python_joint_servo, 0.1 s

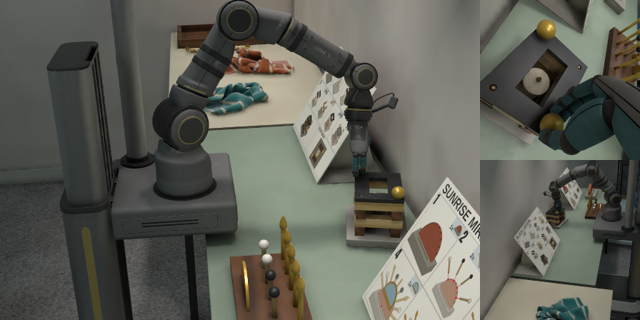R joints -27 28 -27 98 -4 63 115, 481 -1 140, 13 32 -94, -33 -88 -34, 21, tips 15 23 104, 18 56 105, 4 57 104. Torso joints 555. Base. Camera 100 -1430 836, 6 91 -42, 100 -8 -3
arm.servo_j([-0.471, 0.490, -0.474, 1.713, -0.066, 1.091, 1.999])
arm.gripper.move(0.021)
arm.move_thumb(0.015, 0.023, 0.104)
arm.move_index(0.018, 0.056, 0.105)
arm.move_middle(0.004, 0.057, 0.104)
torso.move(0.555)
base.move(0.000, 0.000, 0.000)

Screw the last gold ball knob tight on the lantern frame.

arm.servo_j([-0.482, 0.562, -0.527, 1.627, 0.082, 1.237, 2.382])
arm.gripper.move(0.006)
arm.move_thumb(0.017, 0.041, 0.098)
arm.move_index(0.017, 0.047, 0.102)
arm.move_middle(0.004, 0.051, 0.103)
